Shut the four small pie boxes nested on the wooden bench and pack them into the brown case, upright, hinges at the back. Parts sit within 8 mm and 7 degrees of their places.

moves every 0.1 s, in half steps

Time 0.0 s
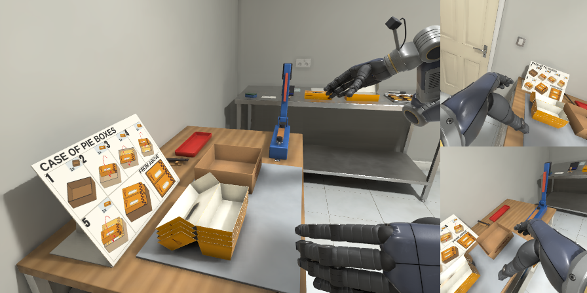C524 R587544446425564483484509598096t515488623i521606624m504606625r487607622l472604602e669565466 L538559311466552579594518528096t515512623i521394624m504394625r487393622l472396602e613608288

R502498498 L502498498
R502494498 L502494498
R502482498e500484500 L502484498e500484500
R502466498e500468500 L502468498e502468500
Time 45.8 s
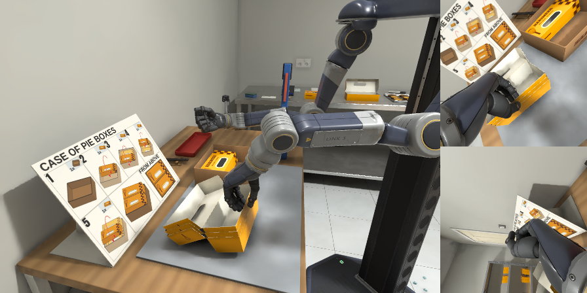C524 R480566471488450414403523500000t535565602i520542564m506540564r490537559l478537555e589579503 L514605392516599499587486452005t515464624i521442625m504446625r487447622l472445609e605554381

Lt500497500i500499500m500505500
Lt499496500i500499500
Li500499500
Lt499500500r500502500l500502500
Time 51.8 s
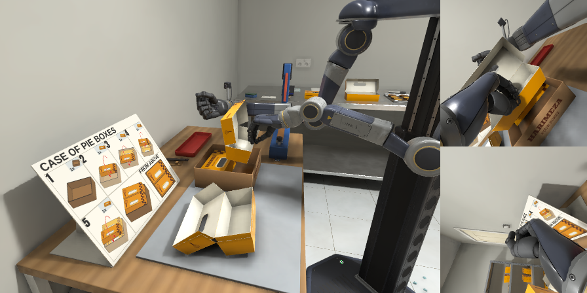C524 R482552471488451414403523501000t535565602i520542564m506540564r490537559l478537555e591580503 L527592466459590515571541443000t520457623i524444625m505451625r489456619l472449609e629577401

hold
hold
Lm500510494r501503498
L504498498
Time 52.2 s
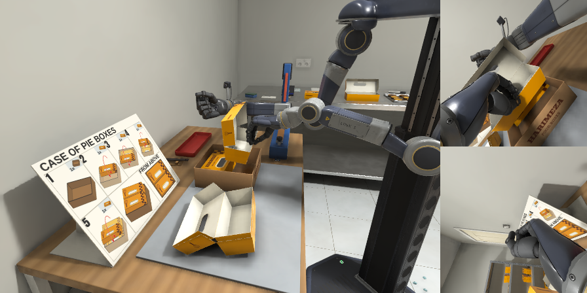C524 R481552471488451414403523501000t535565602i520542564m506540564r490537559l478537555e591580503 L527592466459590515571542443000t520457623i523444625m505451625r489456619l472449609e628577401

hold
Lr500501499
hold
hold
hold
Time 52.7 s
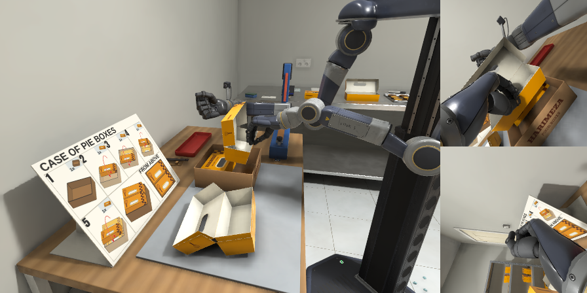C524 R481552471488451414403523501000t535565602i520542564m506540564r490537559l478537555e591580503 L527592466459590515571542443000t520457623i523444625m506451625r489456619l472449609e628577401

R506504500 L500502504494500488500
R506514500500498500500 L498508508488500478500
R504530502 L498514508490500484500
R502542500 L502522504
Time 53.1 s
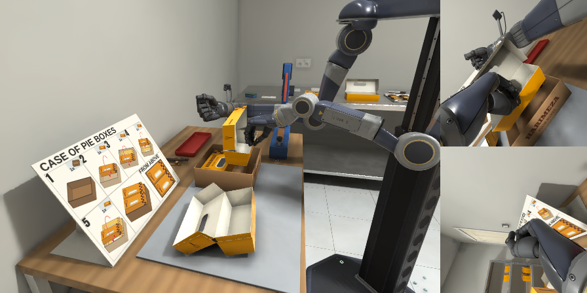C524 R482556471488451414403523500000t535565602i520542564m506540564r490537559l478537555e591580503 L526594467469595509575531441000t520457623i523444625m506451625r489456619l472449609e623574403

R504548498 L504526500
R506550498 L504526498i496520490r500501499
R504552498 L504526500
R502548500 L504526500
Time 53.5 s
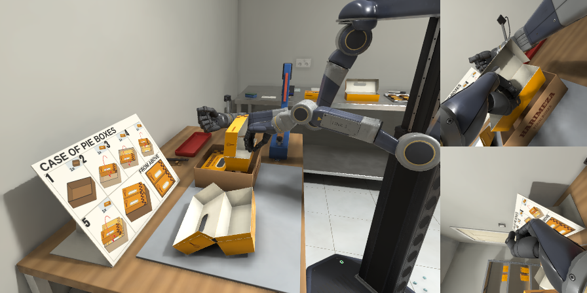C524 R482567471488451414403523500000t535565602i520542564m506540564r490537559l478537555e591580502 L526600467469595509575530441000t520457623i522444625m506451625r489456618l472449609e624574403

R502528500 L502516500
hold
hold
R504498498
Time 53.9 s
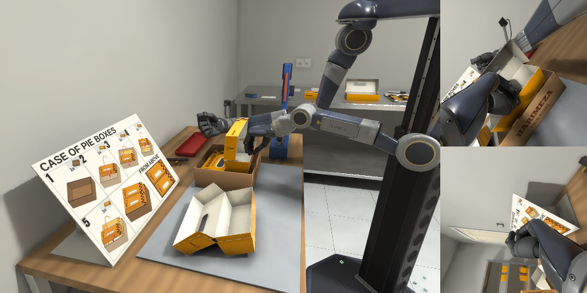C524 R482571471488451414403523500000t535565602i520542564m506540564r490537559l478537555e590580502 L526603467469595509575530441000t519457623i522444625m506451625r489456618l472449609e624575403

hold
R504502500 L502504498502502500500
R504506500 L500510498
R502508500 L500512500502504500500r500501500
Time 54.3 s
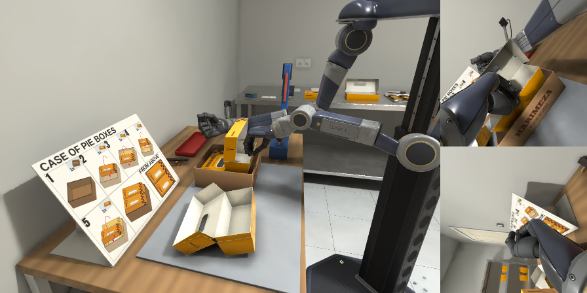C524 R482572471488451414403524500000t535565602i520542564m506540564r490537559l478537555e590580502 L526604467469595510574531441000t519457623i522444625m506451625r489456618l472449609e624575402

R504506498 L500510500504504502500
R504502498
hold
hold
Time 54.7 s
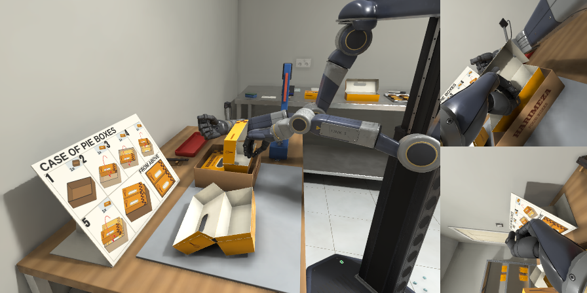C524 R482573471488451414403523500000t535565602i520542564m506540564r490537559l478537555e590580502 L526605467469594512573532440000t519457623i522444625m506451625r489456619l472449609e625575402

hold
hold
hold
L502498500
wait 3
Lt496479489i498516492m499508495
Lt496493497i499506498m499503499
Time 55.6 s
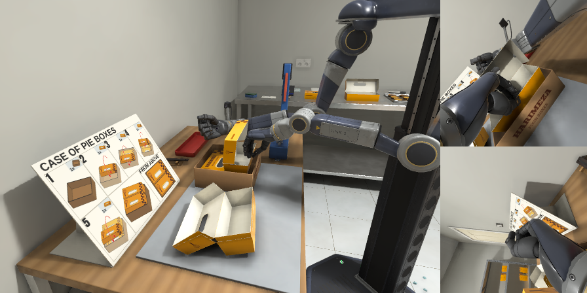C524 R482573471488451414403523500000t535565602i520542564m506540564r490537559l478537555e590580502 L526605467469594512573532440000t520457623i522444625m506451625r489456619l472449609e625575402

Lt500501500i500499500m500499500r500499500l500499500
Lt499502500i500498500m501498500r500497500l500497500
Lt499503500i500497500m501496500r500496500l500496500
Lt499503500i500496500m501496500r500495500l500495500
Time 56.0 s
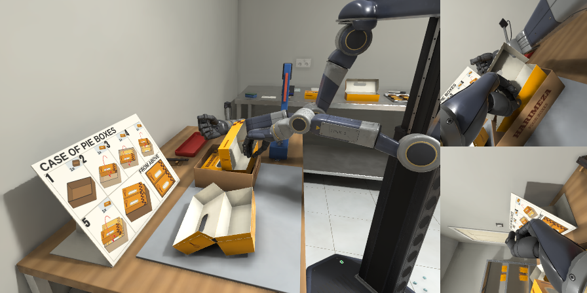C524 R482573471488451414403523500000t535565602i520542564m506540564r490537559l478537555e590580502 L526605467469594512573532440000t520460623i522442625m506448626r489453619l472446609e625575402

Lt497505500i500495500m500491500r499491501l500491500
Lt496505501i499498500m499493500r499490502l500494500
Li499501500m498495500r499491502l500495500
Lm498499500r500494502
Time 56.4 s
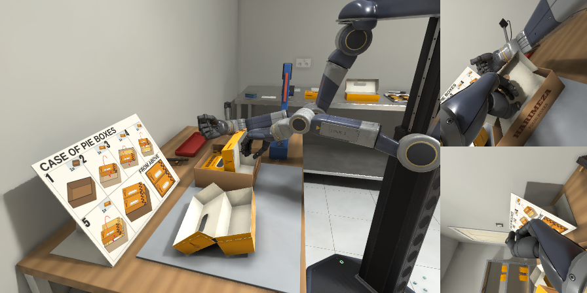C524 R482573471488451414403523500000t535565602i520542564m506540564r490537559l478537555e590580502 L526605467469594512573532440011t517465624i521438625m506440625r488443620l472439609e625575402

Lt499501500r500497501
hold
Lt499501500
L504494498
L516476492r500499500
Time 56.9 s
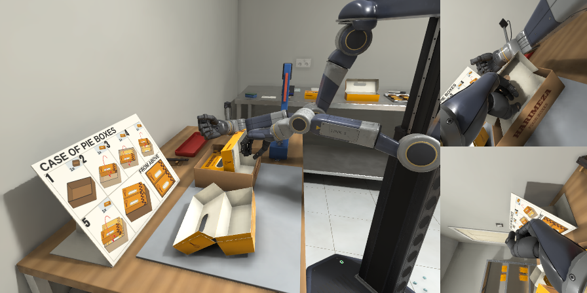C524 R482573471488451414403523500000t535565602i520542564m506540564r490537559l478537555e590580502 L526605467469594512573532440012t515467624i521440625m504440625r488440621l472438609e625575402

L530456480
L548444462
R508496498 L560444446
R522492492 L548452428504502500500
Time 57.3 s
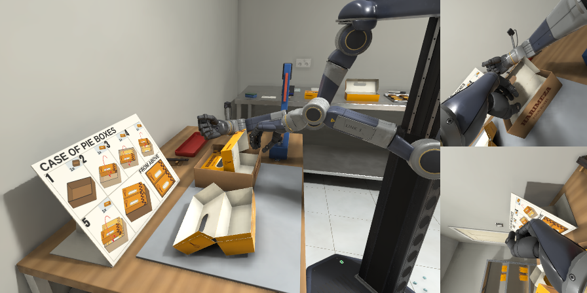C524 R482573471488451414403523500000t535565602i520542564m506540564r490537559l478537555e590580502 L535594460468594512573533440012t515467624i521440625m504440625r488439621l472438609e632578399

R538488488 L526460412508502502500
R546492488 L506466400512502504500
R548500492 L494470394514504506500
R548508494 L490472394514504506500
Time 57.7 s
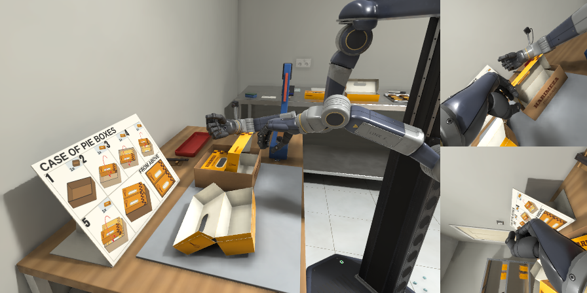C524 R491572469488451414403524500000t535565602i520542564m506540564r490537559l478537555e599582500 L537586439465592521571540441012t515467624i521440625m504440625r488439621l472438609e640581394

R548516494 L490472394514504506500
R546520492 L490470392514502506500
R542518492 L492472400512502506500
R528510494 L498484440508502504500
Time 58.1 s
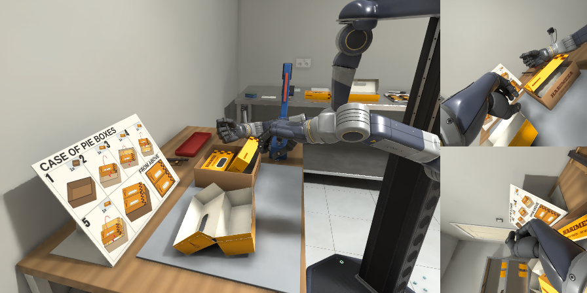C524 R500576467488451414403524500000t535565602i520542564m506540564r490537559l478537555e608584497 L534580417462587531567549444012t515467624i521440625m504440625r488439621l472438609e639580389

L500494480
hold
hold
hold
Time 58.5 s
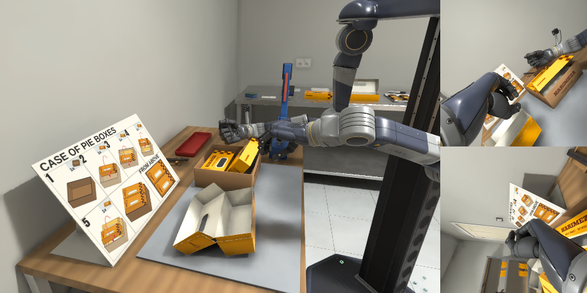C524 R502577467488451414403524500000t535565602i520542564m506540564r490537559l478537555e609584497 L534579415461587532567550445012t515467624i521440625m504440625r488439621l472438609e639580388

hold
L504500500
hold
L502500500
L502500500
hold
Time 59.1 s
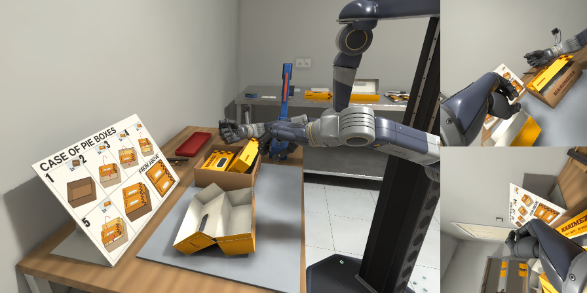C524 R502577467488451414403523500000t535565602i520542564m506540564r490537559l478537555e609584497 L534580415461587532567550445012t515467624i521440625m504440625r488439621l472438609e639580389

hold
R510468502494500506500
R522438500490502512500
R538434490486502514500
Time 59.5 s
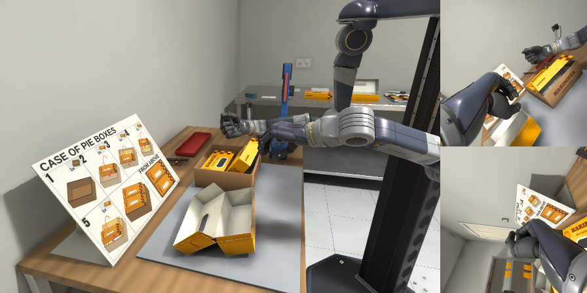C524 R504568467491446416402518500000t535565602i520542564m506540564r490537559l478537555e611584497 L534580415462587532567550445012t515467624i521440625m504440625r488439621l472438609e639580389

R552442476484500514500
R562452462484500516500
R562460450484500518500
R536466434482498518500
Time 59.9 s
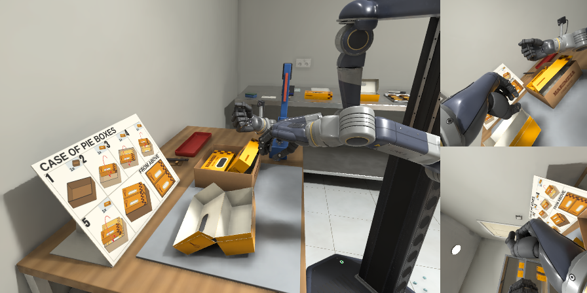C524 R517558458498436423400506498000t535565602i520542564m506540564r490537559l478537555e621584495 L534580415461587532567550445012t515467624i521440625m504440625r488439621l472438609e639580389

R508470416480498520500
R494474408478500520500
R488476412480500518500
R484482442486500512500
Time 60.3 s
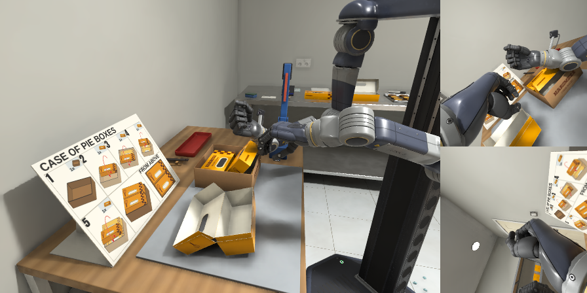C524 R515552439508426434400491497000t535565602i520542564m506540564r490537559l478537555e611584497 L534580415461587532567550445012t515467624i521440625m504440625r488439621l472438609e639580388

R478490476494500506500
R474496498498500502500e458496504
R470498506e462494504
R466500512e466494496
